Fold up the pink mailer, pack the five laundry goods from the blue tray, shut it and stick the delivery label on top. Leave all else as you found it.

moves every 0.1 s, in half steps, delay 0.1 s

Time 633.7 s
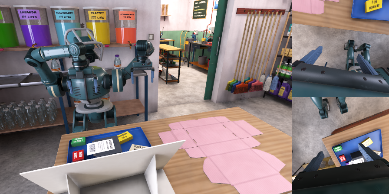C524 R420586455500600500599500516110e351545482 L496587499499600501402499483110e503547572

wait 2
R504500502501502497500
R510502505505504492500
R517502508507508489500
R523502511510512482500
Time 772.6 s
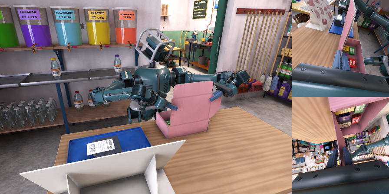C524 R537602441582550528468500595014e435596468 L584598456418550473468500595002e639594542

R501500497500502500490
hold
hold
hold
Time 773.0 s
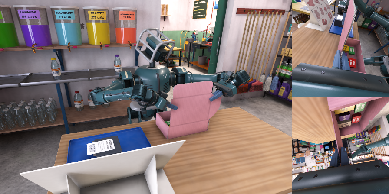C524 R538602441582550528468500595006e435596468 L584598456418550473468500595002e639594542

hold
hold
L496500500500502500528
hold
L497500499500500500500
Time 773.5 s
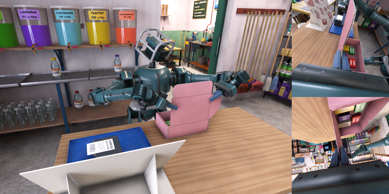C524 R538602441582550528468500595006e436596468 L584598456418550473469500595007e639594542

hold
hold
hold
L517506513500500500540
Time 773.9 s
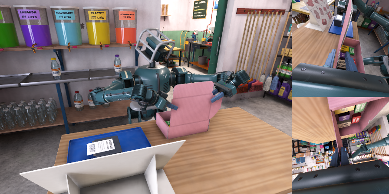C524 R538602440582550527468500595006e435596468 L583598456418550473469500595030e639594542

L546516537
L564530555
L563540560
L534538559
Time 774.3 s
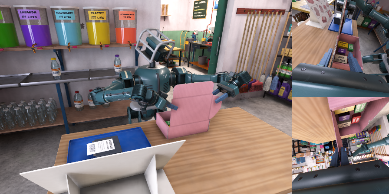C524 R538602440582550527469500595006e435596468 L591601462418550473469500595054e643597549

L496520559e516508561
L460506550e510498548
L440502539
L428502521
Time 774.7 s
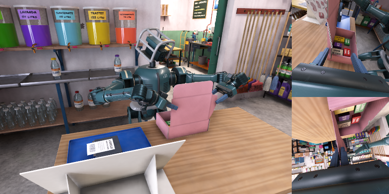C524 R538602441582550528467501594006e436596468 L593606474418550472468501595071e646599562

L426502501
L436500480
L451498458
R503500501 L472498442e483492438
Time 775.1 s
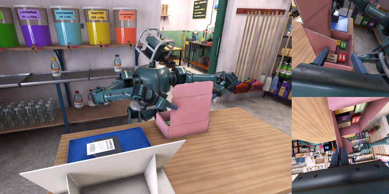C524 R538602440582550527468500595006e435596468 L579606475418550473469500595070e646599560

L492498437e483492445
L503498451e486496457
L505498474e493498481
L505500511498498501486e506498517
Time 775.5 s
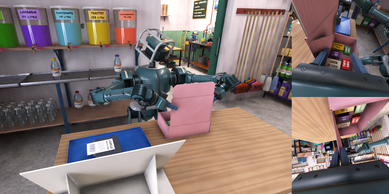C524 R538602440583550526470500595006e435596468 L575606464418550474469500595070e642598548

L507500554
L518496578500500500500
L535492580
L551486567
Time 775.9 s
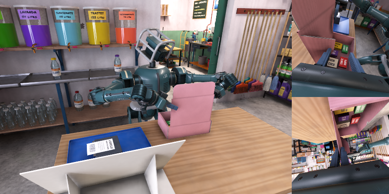C524 R538602440583550526469501595006e435596468 L577605472418550473469500595056e645598557

L564476555
L554476538
L528486518
hold
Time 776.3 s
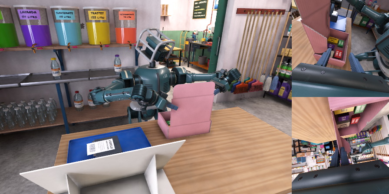C524 R538602440582550526469501595006e435596468 L589601484418550473469500595056e647599569

hold
hold
R497502514486500497500 L502490499503502486500
R494506525472500493500 L506476499508502474500
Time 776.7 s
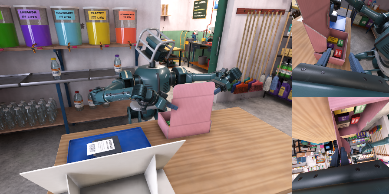C524 R538602441583550526469501595006e435596468 L589601484418550473469500595056e647599569

R491508531467500492500e455502518 L506468499509502469500e491460459
R492510529467500492500e456500520 L506470499510502466500
R491514527465500493500 L506470499510502466500
R491516527465498493500 L508470498509504469500
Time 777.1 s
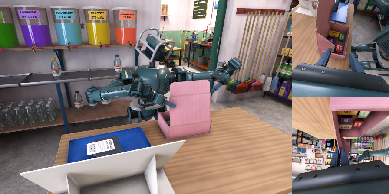C524 R537603447586550513471526592006e427596472 L591594484432570479471501596056e645592562

R491520527465498493500 L508470498509504469500
R492522526465498493500 L508470498509504469500
R491526524465500493500 L508468498509502469500
R491528524466500495500 L510468496509502469500
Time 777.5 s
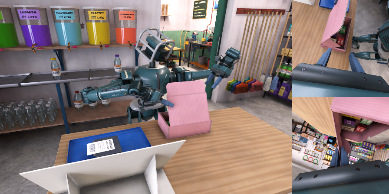C524 R535605452589545501474550583006e419598476 L593588484449585486474501597056e642583553

R493532523465498496500 L508468498510504466500
R493534519466500495500 L501472494508504467500e466446471
R494534518466500495500 L466486486503502475500e464444475
R493532516469500495500 L427500477499498479500e462452472
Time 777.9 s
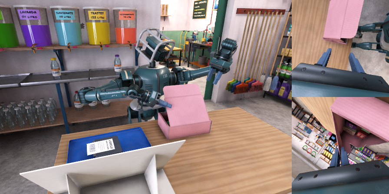C524 R534610458592538490477571566006e412601480 L593581483470595492476501597056e635573545

R496524509483500499500 L407508470496498482500e457462461
L404510470495498480500e451466455
L405510471496498482500e444466455
R499508498502500503500 L407508470494498483500e437466454
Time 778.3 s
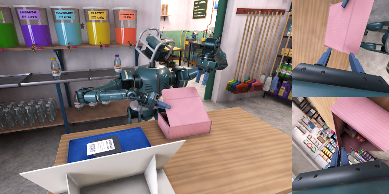C524 R533612460593534486479579557006e409602483 L574583477484598489476507597056e626564538

Re500492500 L407508470494498483500e430466454
L405508471496500482500e422468454
L405508471496500482500e415470456
L413508473495498484500e416476462
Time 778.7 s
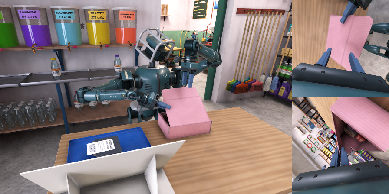C524 R533612460593534486479580557006e409601483 L554584471498599485476514596056e611557528

L445506482496498490500
L481502493498500497500
hold
hold
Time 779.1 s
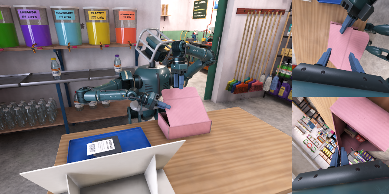C524 R533612460593534486479580557006e409601483 L545585468504598483477517596056e599554522

L500532516494500499500
L502566529492500498500
L500580535489500497500
L497576525489500497497e531514509
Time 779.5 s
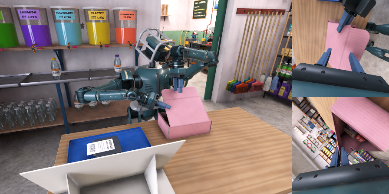C524 R533612460593535486479579557006e409601483 L545594472505598479477522595056e603555523

L500572500492500498497e518516498
L508572474494500499497e511524487
R502500503504500500500 L511556460489498497500
R502502511499496498500 L511532460482498494500
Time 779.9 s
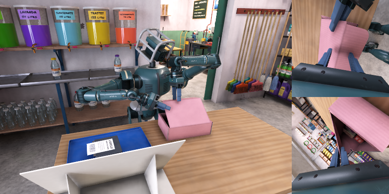C524 R533613459592536484479580557006e409601483 L545608473506596474478527594053e608559523

R501508513493496497500 L510516466478498495500
R500516516488496496500 L507512472478500495500
R500522519481496495500 L504514483478498495500
R499526522479494496500 L502514492478498495500
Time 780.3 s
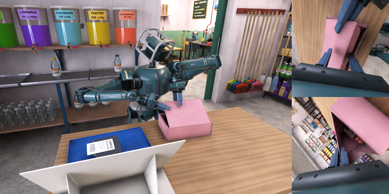C524 R533614459593532481482584551006e409602484 L546612468509592462479539590053e609561523

R500528519479494496500 L498516501482500497500
R500528519479496496500 L498518508485500498500
R500528516479496496500 L497522514
R501528513480496498500 L496524521497498499528
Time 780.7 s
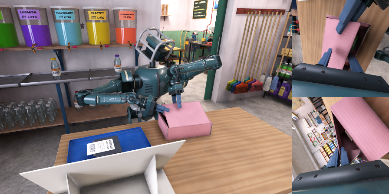C524 R532618462594524477485592535006e407606486 L546617470512587452480549585052e610561523

R502522511487498498500 L499516529512498504500e505500504
L504504537526498508500
L507498542533500508500
R501504502 L507500542533502508500
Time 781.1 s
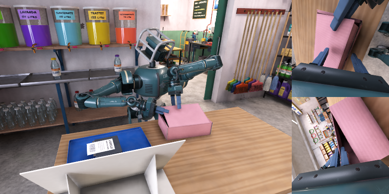C524 R532621463595521475487595527006e406612487 L546620477509592463478538590076e611561524

L504500526522500505500
hold
hold
R501504502501498502532 L500500500
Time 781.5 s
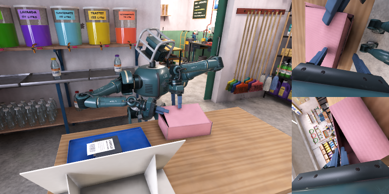C524 R532621463595521475486595527006e406612487 L547620481506597475477526594080e613563524

hold
hold
hold
R502500499
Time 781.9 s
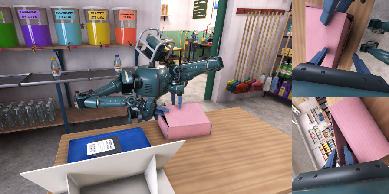C524 R532621464595521476486595528028e406611487 L547620481506597475477526594081e613563524

hold
R497504499
R482506494503500501500
R463506490
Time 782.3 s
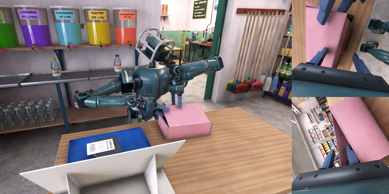C524 R532621464595521477486595527037e406611487 L547620481506597475477526594081e613563524

R448508485
R447508486
R452502483499502503503
R461492479
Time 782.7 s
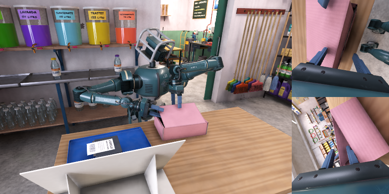C524 R523621462595521477486595528038e399604494 L546620481506596474477526594081e613563524

R470480478
R477472481500500500500
R478472483
R477474481
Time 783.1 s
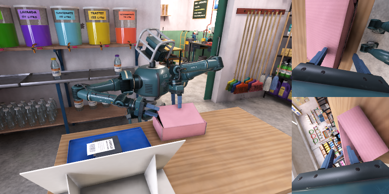C524 R517617457595522476485595528040e396602499 L547620481506597475477526594081e613563524

R461472467496498505503
R440470448491496512500
R421476436487494517500
R413488434484494519500
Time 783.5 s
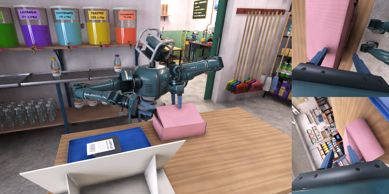C524 R507611449594527477479595524043e393602502 L547620481506597475477526594081e613563524

R410498433483494522500 L500514500
R409500432483494522500 L500532500
R408502430483494522500e502490496 L502542499e500512493
R408502430481494523500 L502542499
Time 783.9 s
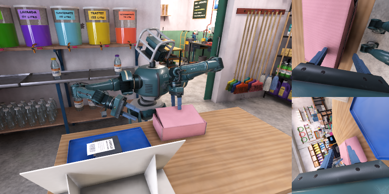C524 R487610435590538477463592511043e392602505 L547624481506597475477526594080e613564523

R409498432481494523500 L500532500
R409502432482494525500 L500524500
R408502430482494525500 L499518498
R408502430484494524500 L500516500
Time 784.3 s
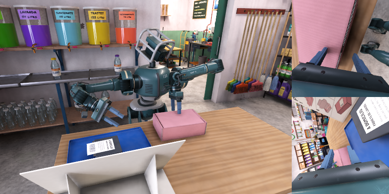C524 R467610420583550476448585497043e394600502 L547630481506597475477526594080e614567522

R408500430483494522500 L500512500
R408500430481494523500e532484460
R432500446485496518500e529492463
R461500467491498512500e521506473
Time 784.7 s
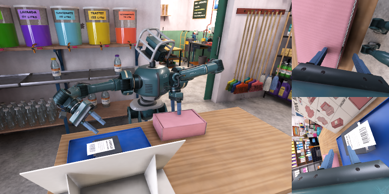C524 R448610406576560473435575484043e399598494 L547631481506596474477527593081e614567522

R480502479495500508500e519524477
R487498482494498506500e525532473 Le503506498
R483502484496498505500e532546468 Le501506497
R484506489e531544474
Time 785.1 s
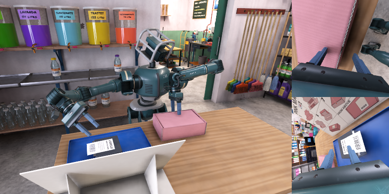C524 R444610402573563472432570480043e404602488 L547631481506596473477527593081e614567522

R487506494e525534480
R492502495500502500500e521526485
hold
hold
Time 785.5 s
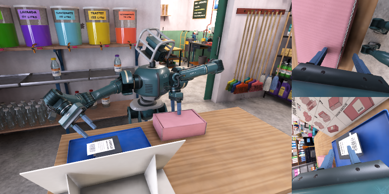C524 R441611401572563471431570481043e410610483 L547631481506596473477527593081e614567522

hold
hold
hold
R498502497526520493513 L509464495503502505460
R495502496551542488500 L519426489505502511460
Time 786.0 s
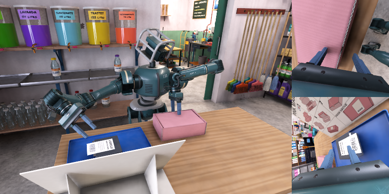C524 R441611401572563471431570482044e410610483 L547631481506596474477527594080e614567522

R495502496562552483500 L535426476504504526460
R495502496562552483500 L548458468505504535460
R497506495561552484500 L558476460505506539460e567550544
R497506495562554486500 L559478459503506540460e556548541
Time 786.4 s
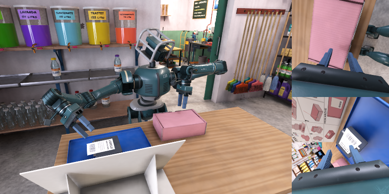C524 R440611400569567474444573539056e412608481 L555619476487596477475519595045e623571529

R494508494562556486500 L558478460503506540460e545548536
R494508494560556487500 L558478460503504540500
R495510496557556486500 L558478460505504539500
R495508496557558486500 L559476462504506537500
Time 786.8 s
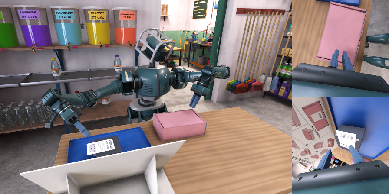C524 R439613399566571476476550583056e415606479 L567614467458589481474508596009e633581536

R494510494557558486500 L559476462502506538500
R494512494558560488500 L555476464504506537500
R495512496556560489500 L535486476503504524500
R495514496556560489500
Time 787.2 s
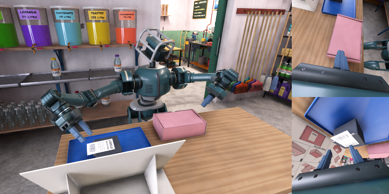C524 R438615398563575478520512597056e417604478 L579609460435575486477499597000e636589537

R495514496554562488500
R495514496552562489500 L500500500
R494516494552562489500
R494516494552564489500 L500500500
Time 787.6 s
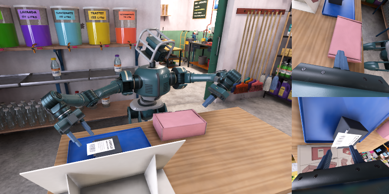C524 R436618397559578480560474576056e418603476 L579609459434574486478498598000e636590536

R495518496553564491500
R495518496549560491500
R498510497529540494500
R499504498511516498500
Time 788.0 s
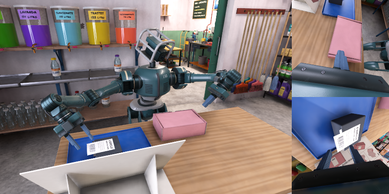C524 R435622396556581482582451530056e421602475 L579609459435574486478498597000e636590536

hold
hold
R508518502500500500500e486514508
R518534506500504500500
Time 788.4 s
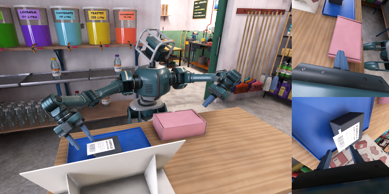C524 R436622396555581482582450527056e421602475 L579609459435574486478498597000e636590536

R523536507
R526522508
R526510508
R521500508500502500489
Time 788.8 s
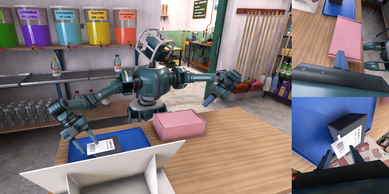C524 R441628397555581481583450525056e417609478 L579609459435574486478498597000e636590536

R512492504
R503484501500500500478
R503482501
R506484501500498500486
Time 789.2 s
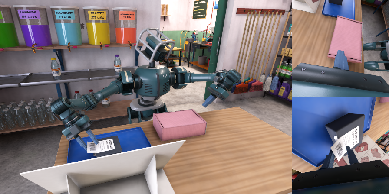C524 R442626398555581480583450525033e416610478 L579609459435574486478498597000e636590536

R500486500
R500486500500500500487
R504488502
R506492501
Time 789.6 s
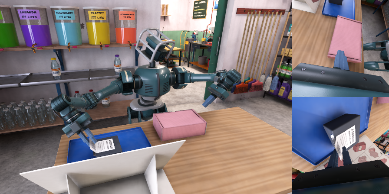C524 R443623398555581480583450525011e417608478 L579609459435574486478498597000e636590536

hold
R503498501
hold
R500500500500500500488
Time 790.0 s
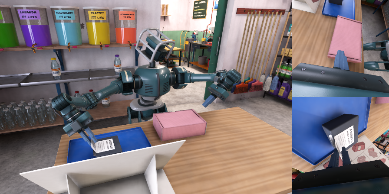C524 R444622398555582480583450525011e417608477 L579609459435574486478498597000e636590536

hold
hold
hold
hold
